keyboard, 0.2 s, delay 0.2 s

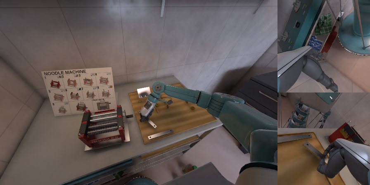R 47 531 314, 0 100 0, -76 0 -65, 6, tips 18 32 106, 19 61 108, 7 45 63. L -308 750 -227, -14 89 -44, 6 -43 -90, 96, tips 15 12 123, 21 -106 124, 4 -106 125. Base. Head -17 43. Camera 1360, 0 69 73, 100 0 0

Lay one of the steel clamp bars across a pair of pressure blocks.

R> a14 r25 s5 e3 x6
